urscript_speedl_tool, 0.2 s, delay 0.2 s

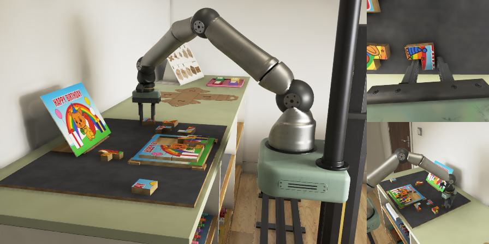R -150 415 1563, 0 100 0, -99 0 12, 37. Camera 1242, 0 26 96, 100 0 0

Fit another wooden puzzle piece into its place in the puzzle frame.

speedl(in_tool([0.000, 0.000, 0.000, 0.00, 0.00, 0.00]), a=5)
rq_move(220)
